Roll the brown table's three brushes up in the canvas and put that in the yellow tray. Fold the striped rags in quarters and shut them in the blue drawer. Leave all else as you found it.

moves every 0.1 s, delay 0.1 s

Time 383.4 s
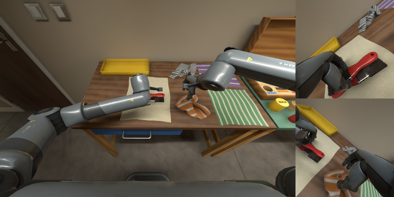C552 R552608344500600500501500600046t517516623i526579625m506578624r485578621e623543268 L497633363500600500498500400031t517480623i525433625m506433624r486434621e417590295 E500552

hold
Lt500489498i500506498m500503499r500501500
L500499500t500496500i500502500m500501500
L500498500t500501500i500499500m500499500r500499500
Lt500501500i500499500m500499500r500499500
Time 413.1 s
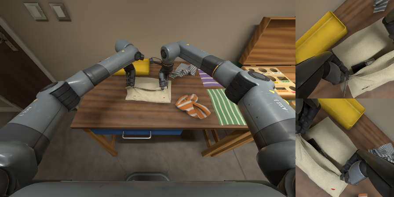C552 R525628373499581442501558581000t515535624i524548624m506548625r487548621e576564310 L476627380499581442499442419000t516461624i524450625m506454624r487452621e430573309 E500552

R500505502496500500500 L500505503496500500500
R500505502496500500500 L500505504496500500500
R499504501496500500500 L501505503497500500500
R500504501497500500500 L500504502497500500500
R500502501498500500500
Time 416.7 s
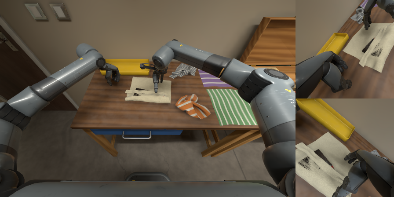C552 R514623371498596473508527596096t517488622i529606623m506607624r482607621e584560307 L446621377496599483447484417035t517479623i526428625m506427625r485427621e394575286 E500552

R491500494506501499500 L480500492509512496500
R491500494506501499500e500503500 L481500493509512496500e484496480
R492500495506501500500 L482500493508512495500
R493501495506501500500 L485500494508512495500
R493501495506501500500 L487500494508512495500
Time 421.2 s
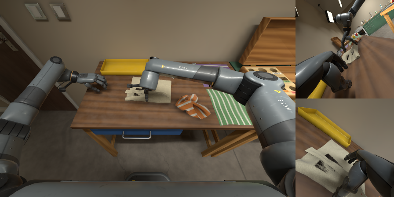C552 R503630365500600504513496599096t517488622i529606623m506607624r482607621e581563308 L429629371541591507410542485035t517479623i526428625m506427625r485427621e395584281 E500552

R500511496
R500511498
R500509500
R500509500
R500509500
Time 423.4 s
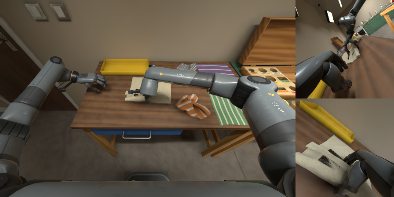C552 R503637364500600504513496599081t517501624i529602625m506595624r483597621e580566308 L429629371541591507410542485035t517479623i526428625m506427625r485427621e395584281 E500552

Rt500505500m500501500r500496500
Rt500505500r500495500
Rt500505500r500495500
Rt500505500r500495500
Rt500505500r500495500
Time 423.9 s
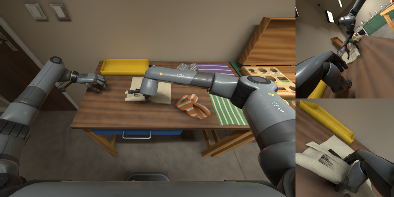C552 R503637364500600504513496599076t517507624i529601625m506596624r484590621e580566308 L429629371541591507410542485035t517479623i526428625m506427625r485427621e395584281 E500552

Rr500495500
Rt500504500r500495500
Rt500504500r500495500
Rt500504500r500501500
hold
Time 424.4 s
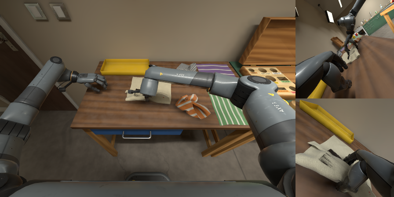C552 R503637364500600504513496599072t517511624i529601625m506596624r484584621e580566308 L429629371541591507410542485035t517479623i526428625m506427625r485427621e395584281 E500552

Rt500503500
Rt500503500
Rt500503500
hold
Rt500503500
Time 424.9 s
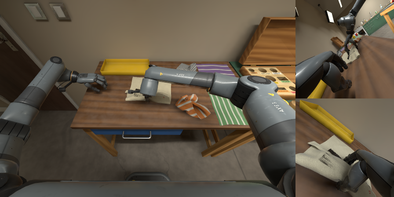C552 R503637364500600504513496599070t517512624i529601625m506596624r484587621e580566308 L429629371541591507410542485035t517479623i526428625m506427625r485427621e395584281 E500552

Rt500501500i500499500m500499500r499507500
Rt500505500i500497501m500497500
Rt500509499i500495501m500496500
Rt501510499r500500499
Rt501509499i500496500m500497500r500499500
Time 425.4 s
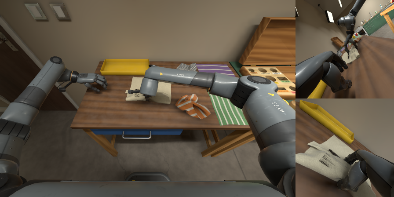C552 R503637364500600504513496599062t517517623i528597626m506593624r483593621e580566308 L429629371541591507410542485035t517479623i526428625m506427625r485427621e395584281 E500552

Rt500508499i500495500m500496500r500498500
Rt500508499r500497500
Rt500509499m500496500r500498500
Ri500496501m500495500r500498500
Rr500498500
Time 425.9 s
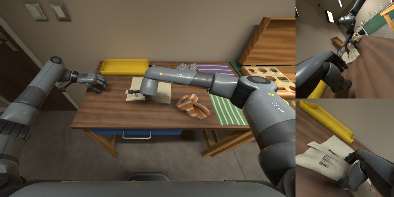C552 R503637364500600504513496599061t517518623i528596626m506593624r484590621e580566308 L429629371541591507410542485035t517479623i526428625m506427625r485427621e395584281 E500552

hold
Ri500496500
Rr500500501
hold
Rt501510499r500498500
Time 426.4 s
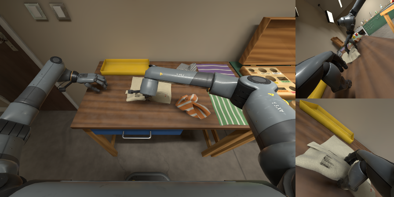C552 R503637364500600504514496599060t517517623i528595625m506593624r484590621e580566308 L429629371541591507410542485035t517479623i526428625m506427625r485427621e395584281 E500552

Ri500496501r500499500
hold
Rm500495500
hold
Ri500497500
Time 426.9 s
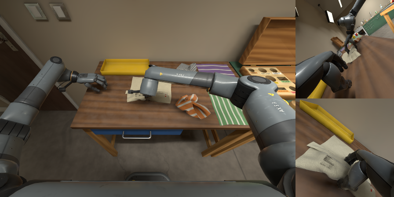C552 R503637364500600504513496599059t517518624i528594626m506593624r484590621e580566308 L429629371541591507410542485035t517479623i526428625m506427625r485427621e395584281 E500552

hold
Rr500499500
hold
hold
hold
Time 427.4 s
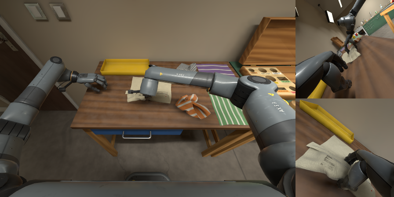C552 R503637364500600504513496599059t518518624i528594626m506593624r483591621e580566308 L429629371541591507410542485035t517479623i526428625m506427625r485427621e395584281 E500552

hold
hold
hold
hold
hold
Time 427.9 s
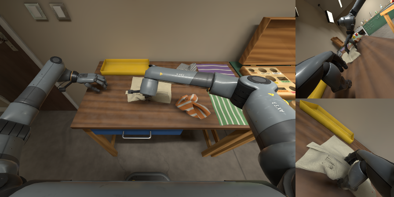C552 R503637364500600504513496599059t518518624i528594626m506593624r483591621e580566308 L429629371541591507410542485035t517479623i526428625m506427625r485427621e395584281 E500552

hold
hold
hold
hold
hold
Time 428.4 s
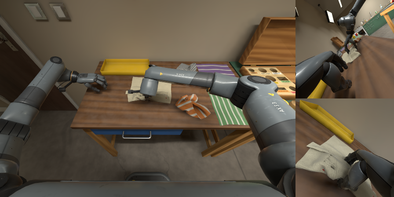C552 R503637364500600504513496599058t518519624i528594626m506593624r484590621e580566308 L429629371541591507410542485035t517479623i526428625m506427625r485427621e395584281 E500552

hold
hold
hold
Rr500499500
hold
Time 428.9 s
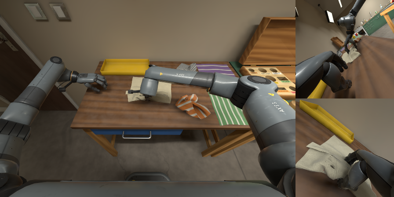C552 R503637364500600504513496599058t517519624i528594626m506593625r484590621e580566308 L429629371541591507410542485035t517479623i526428625m506427625r485427621e395584281 E500552

hold
Rr500499500
Ri500496501m500495500
hold
Rr500499500
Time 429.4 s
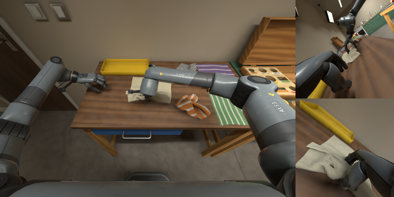C552 R503637364500600504513496599058t517519624i528594626m506592625r484590621e580566308 L429629371541591507410542485035t517479623i526428625m506427625r485427621e395584281 E500552

Ri500497500
Rm500495500r500498500
hold
hold
hold
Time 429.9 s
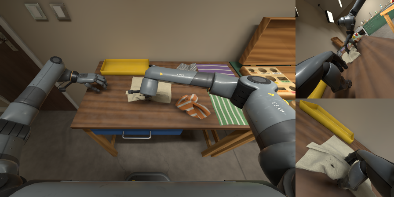C552 R503637364500600504513496599058t517519624i528594626m506592625r484589621e580566308 L429629371541591507410542485035t517479623i526428625m506427625r485427621e395584281 E500552

hold
hold
hold
hold
hold
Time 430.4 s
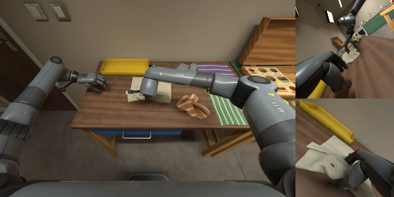C552 R503637364500600504513496599058t517519624i528594626m506592625r484589621e580566308 L429629371541591507410542485035t517479623i526428625m506427625r485427621e395584281 E500552

hold
hold
hold
hold
hold
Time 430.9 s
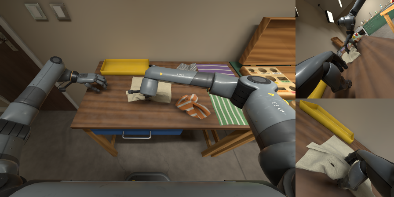C552 R503637364500600504513496599058t517519624i528594626m506592625r484589621e580566308 L429629371541591507410542485035t517479623i526428625m506427625r485427621e395584281 E500552

hold
hold
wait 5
R500499500498500500500
R500498499495500500500r500498500
R500496498493500501500
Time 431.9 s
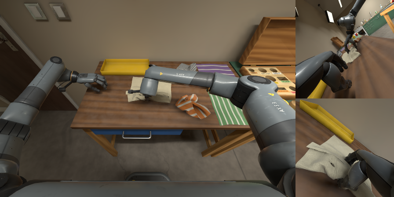C552 R503637364501600501513498599057t517519623i528594626m506592625r484589621e580566308 L429629371541591507410542485035t517479623i526428625m506427625r485427621e395584281 E500552

R501496498492499501500m500495500
R501496498492499501500t500508498i500496500r500498500
R500495497492500501500t500507499i500496500m500495500
R499495496491500501500t500506499i500496500m500495500r500498500
R499496497491499501500t500501500i500498500
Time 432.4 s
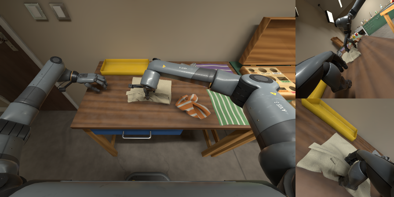C552 R503635362499599486512514598045t517527622i527590626m506588625r484586621e580565308 L429629370541591507410542485035t517479623i526428625m506427625r485427621e395584281 E500552

R500496497491499501500t500499501i500499500m500497500
R500496497491499501500r500499500
R500496496491499501500t500501500m500497499
R500496496492499501500t500503499i500498499m500497499r500499500
R500496496492500501500t500504499i500497500m500496500r500499500
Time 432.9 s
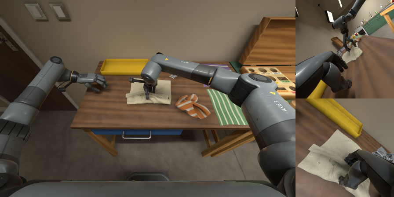C552 R502632359497595470510531595043t517528623i527589625m506585624r484585621e579565308 L429629370541591507410542485035t517479623i526428625m506427625r485427621e395584281 E500552

R500497496491500500500m500497500
R500497496491499500500t500504499i500497500m500497500r500499500
R499497496491499501500t500504499i500496500m500497500r500498500
R500497496491499501500t501505499i500496500
R500497496492499501500i500496500m500497500
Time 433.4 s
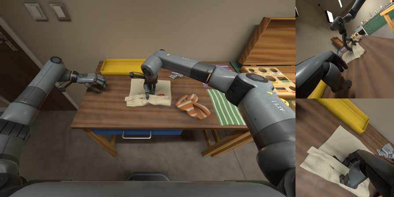C552 R502630357496589454508546588033t517533621i527584625m506580624r484583621e576566309 L429629370541591507410542485035t517479623i526428625m506427625r485427621e395584281 E500552

R500497495492499501500t500503500i500496500r500498500
Rt500503500m500497500
Rt500503500i500497500m500497500
Rt500503499i500497499m500497499r500498500
Rt499490502i500499499m500499500r500499500
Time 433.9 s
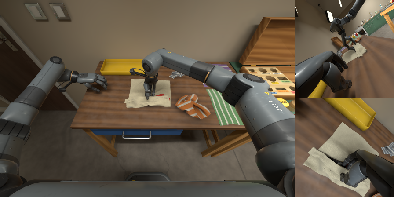C552 R502629355496584446507554584023t518538621i526579625m506576624r484581621e575566309 L429629371541591507410542485035t517479623i526428625m506427625r485427621e395584281 E500552

Rt499494503i499495500m500496501r500495500
Rt499495503r500495500
Rt500500501i500495500m500495500r500495500
Rt500503500i499494500m500494500r500495500
Rt500504500i499495500m500494500r500495500
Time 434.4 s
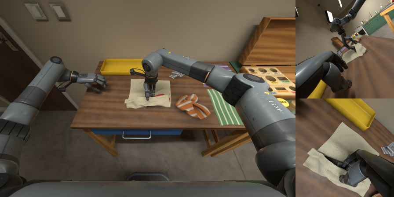C552 R502629355496584447507554584024t517532624i526573625m506571625r485575621e575566309 L429629371541591507410542485035t517479623i526428625m506427625r485427621e395584281 E500552

Ri500495500m500495500r500495500
Rt500504500i499494500m500494500r500495500
Rt500504500i499494500m500494500r500495500
Rt500504500i499494500m500494500r500495500
Rt500505500i499494500m500494500r500495500
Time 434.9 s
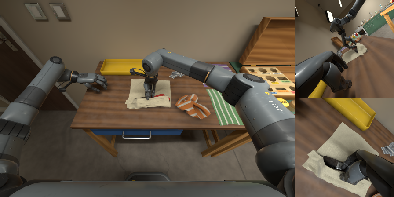C552 R502629355496584447507554584007t517539624i525563625m506561625r486566621e575566309 L429629371541591507410542485035t517479623i526428625m506427625r485427621e395584281 E500552

Rt500505500i499494500m500494500r500495500
Rt500505500i499494500m500494500r500495500
Rt500505500i499494500m500494500r500495500
Ri499494499m500494499r500495500
Ri499493499m500492499r500495500
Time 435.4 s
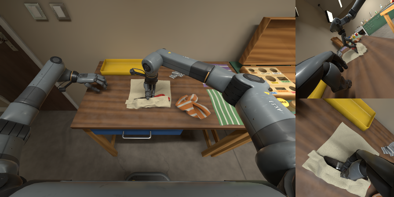C552 R502629355496584447507554584000t517542625i524555625m506554626r486559621e575566309 L429629371541591507410542485035t517479623i526428625m506427625r485427621e395584281 E500552

Ri499493499r500494500
Rt500506498i500496499m500496498r501494500
Rt501511497i500495498m500495497r501493500
Rt501516495i500494497m500494496
Rt502519494i499494497m500493496
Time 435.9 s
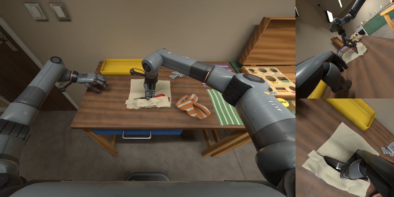C552 R502629355496584447507554584000t516540625i524550625m506552626r487550621e575566309 L429629371541591507410542485035t517479623i526428625m506427625r485427621e395584281 E500552

hold
hold
R500498501t502518494i500497499m500493497
R500496503t501507498i500504501m500501499r499508501
Rt500487500i502518502m500512499r498519501
Rt500474499i502526500m500523500r497530501
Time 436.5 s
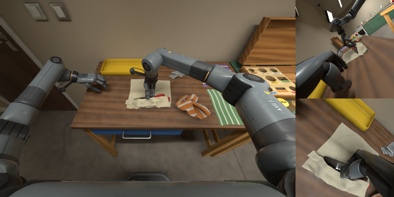C552 R502628356496584447507554584000t516541625i524552625m506553626r487552622e575565310 L429629371541591507410542485035t517479623i526428625m506427625r485427621e395584281 E500552

Rt501474499i502523499m500525500r498520500
Rt500482498m500515499r499509499
Rt500492499i501507499m500507499r499505498
hold
hold
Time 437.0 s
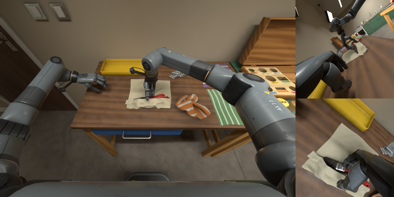C552 R502628356496584447507554584048t517514624i526578625m506579625r485578621e575566310 L429629371541591507410542485035t517479623i526428625m506427625r485427621e395584281 E500552

R500494503501500500500
R500487506503499500500
R500482508505499500500
R500480509506499499500
R501480509506499499500
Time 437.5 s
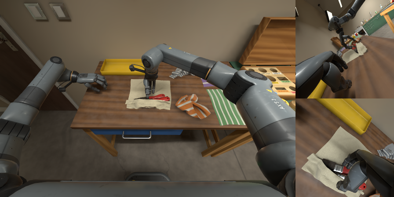C552 R502623359496587451506549587050t516513624i527580625m506580625r484580621e575562310 L429629371541591507410542485035t517479623i526428625m506427625r485427621e395584281 E500552

R503482509505499500500
R507483509505499500500
R511484508504499500500
R514485507504499500500
R517485507505499500500
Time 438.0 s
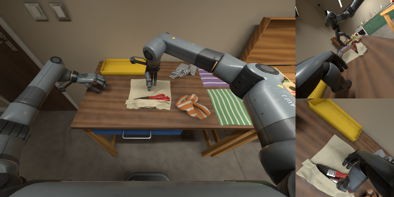C552 R506613364498591459504541591050t516513624i527580625m506580625r484580621e580557310 L429629371542591507411542485035t517479623i526428625m506427625r485427621e395584281 E500552

R520486507505498500500
R523487507504498500500
R527489506504499500500
R529490505505499500500
R532492505505499500500
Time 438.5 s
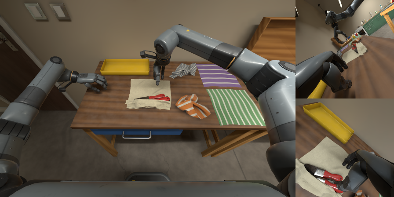C552 R518606368499595468502532595050t516513624i527580625m506580625r484580621e591553305 L429629370542591507411542485035t517479623i526428625m506427625r485427621e395584281 E500552

R532493504504499499500
R526495503503499500500
R519497502502500500500
R510499501
hold
